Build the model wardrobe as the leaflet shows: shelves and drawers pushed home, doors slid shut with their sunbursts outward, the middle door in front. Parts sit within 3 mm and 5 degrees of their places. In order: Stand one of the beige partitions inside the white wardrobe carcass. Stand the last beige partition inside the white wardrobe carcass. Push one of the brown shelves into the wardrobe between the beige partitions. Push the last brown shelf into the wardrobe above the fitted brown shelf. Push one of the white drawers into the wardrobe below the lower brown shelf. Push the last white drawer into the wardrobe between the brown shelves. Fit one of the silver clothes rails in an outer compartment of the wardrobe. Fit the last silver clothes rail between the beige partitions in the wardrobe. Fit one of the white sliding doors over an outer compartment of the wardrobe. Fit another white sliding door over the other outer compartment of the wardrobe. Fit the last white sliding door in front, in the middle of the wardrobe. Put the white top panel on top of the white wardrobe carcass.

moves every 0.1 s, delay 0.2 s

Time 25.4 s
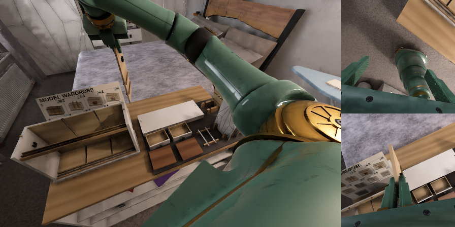C546 R452548376491584554599501515006e523534346 L390591249500600499574500567110e376540179 E457546

B506552542
B506554543
B506550541
B506544536
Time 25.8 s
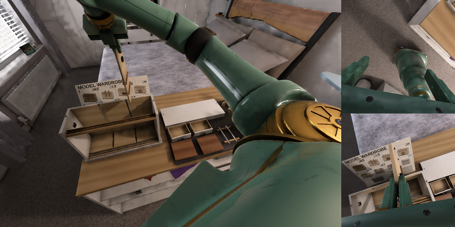C546 R452548377491584554599501515006e526534347 L390592249501600499574500567110e378540182 E457546

B505536529
B504524520
B502511509
hold
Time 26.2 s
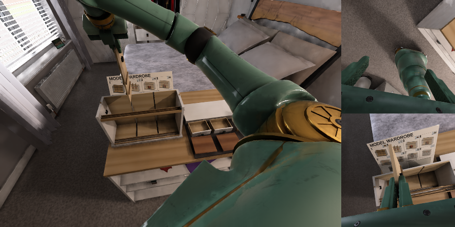C546 R452548377492584554599500515006e525534347 L390592249501600500574499567110e378540180 E457546

hold
hold
hold
R498506498
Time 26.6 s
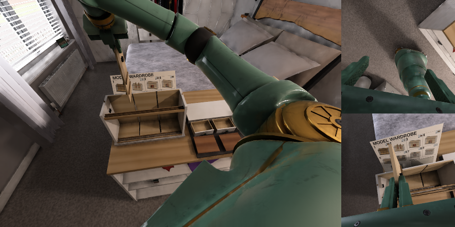C546 R452548377491584554599501515006e521534345 L390591249500600499574500567110e376540178 E457546

R499513499
R500515500
R499512499500501500500
R499508498
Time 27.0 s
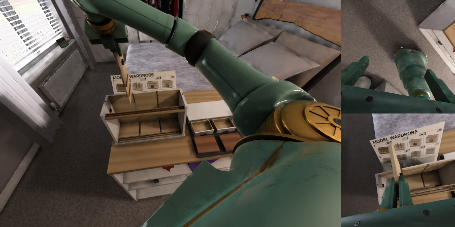C546 R451552376491584554599501515006e522536346 L390591249501600500574500567110e377540178 E457546

R500506498
R501506499
R501506500
R500504500
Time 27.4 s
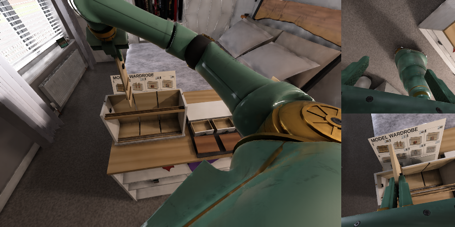C546 R451556376492584554599501514006e522539346 L390592249501600500574500567110e377540178 E457546

hold
hold
hold
hold
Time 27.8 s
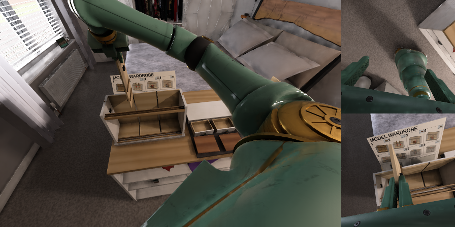C546 R451558376492584554599500514006e522540346 L390591249501600500574500567110e377540178 E457546

hold
hold
R500498498
hold
R501499499500499501500
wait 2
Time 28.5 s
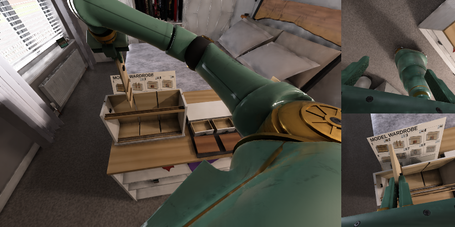C546 R451557376492584554599500514006e522539346 L390591249501600500574500567110e377540178 E457546

R500503501
R500506503500500501500
R500509503
R500511501
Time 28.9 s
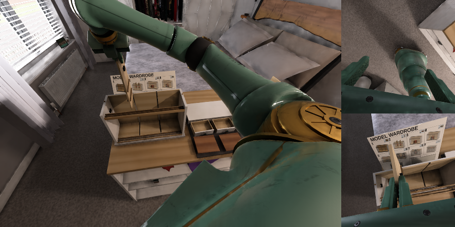C546 R451558376491584554599501515006e522540346 L390591249501600500574500567110e377540178 E457546

R500518499
R500527499
R500536500
R500542500e504527498
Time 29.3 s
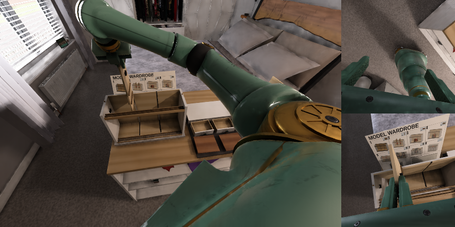C546 R451565377491583554599501514006e523544346 L390591249501600500574500567110e377540178 E457546

R500544499e503530496
R500545499e504527496
R500545499
R500546499
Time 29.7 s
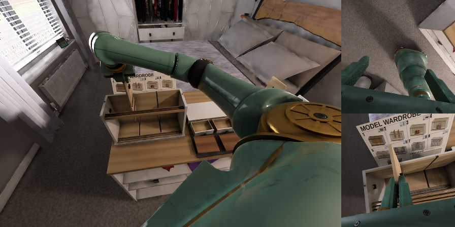C546 R451583377491584554599501514006e525555345 L390591249501600500574500567110e377540178 E457546

R500545499
R500543499
R500536499
R500527498
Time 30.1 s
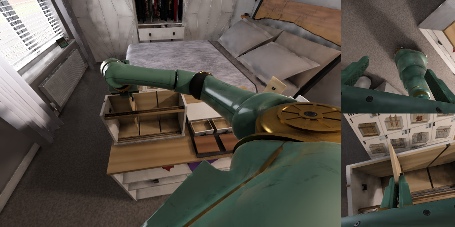C546 R451603377491583554599501514006e527565343 L390591249501600500574500567110e377540178 E457546

R500515498
hold
hold
hold
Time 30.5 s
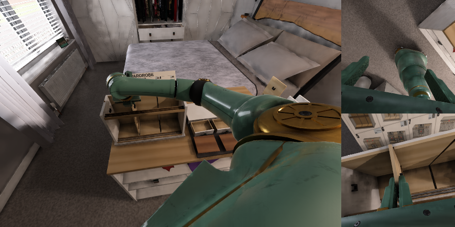C546 R451613377491583555599501514006e528570341 L390591249501600499574500567110e377540178 E457546

R500500498
R500502498
R500505498
R500505498
R500505498
R500505498
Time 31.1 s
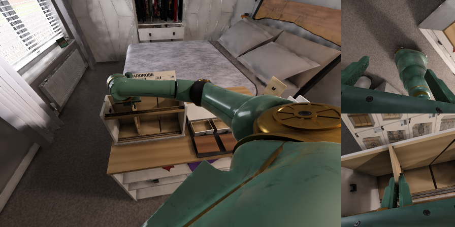C546 R451614377491583555599501514006e528571341 L390591249501600499574500567110e377540178 E457546

R500503498
hold
hold
R500499499
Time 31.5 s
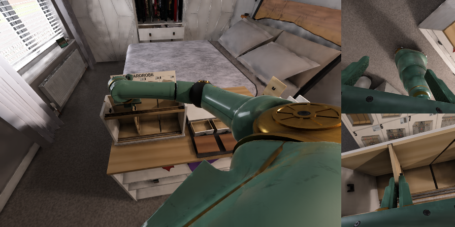C546 R451616377491583555599501514006e528572341 L390591249501600499574500567110e377540178 E457546

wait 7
R500499500500500500520
hold
hold
hold
R501497499
R500488499
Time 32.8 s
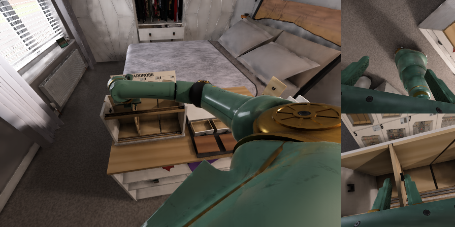C546 R451616378491583555599501514026e528572341 L390591249501600500574500567110e377540178 E457546

R500476499500500500506
R501467499
R506464501
R520467508500499500500
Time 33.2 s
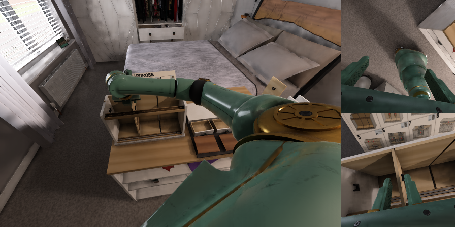C546 R451609377491583555599501514032e528570341 L390591249501600500574500567110e377540178 E457546

R535475515500498500500
R545487519500498500500
R550498520500498499500
R551502519500497499500
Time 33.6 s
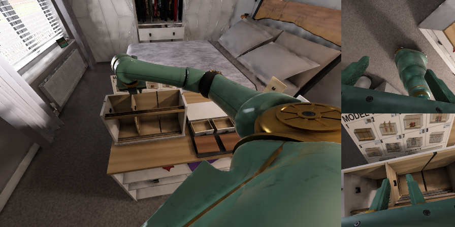C546 R461597381489583555599502517032e536564345 L390591249501600500574500567110e377540178 E457546

R550502519500497500500
R550502520499497500500
R551502520
R551501520500498500500
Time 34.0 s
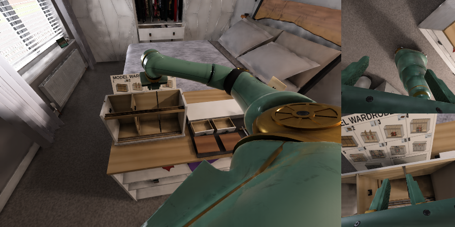C546 R483597389488583554598501521032e557562345 L390591249501600500574500567110e377540178 E457546

R550501520500497500500
R550501520500497500500
R551502520500497500500
R550501519500498500500
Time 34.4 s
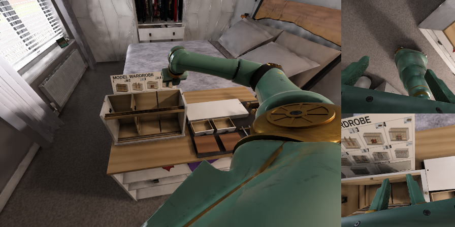C546 R504598398485583553597501525032e576556340 L390591249501600500574500567110e377540178 E457546

R551501520500498500500
R550501519500497500500
R550501519500497500500
R550501519500497500500
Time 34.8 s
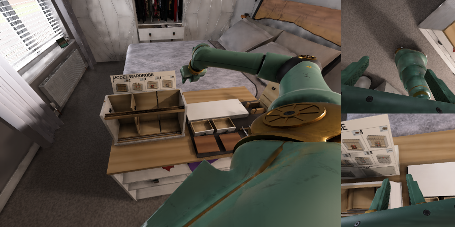C546 R526599406484583553596501528032e590548333 L390591249501600500574500567110e377540178 E457546

R551501520
R551501520500498499500
R550502519500497499500
R550501519500497500500
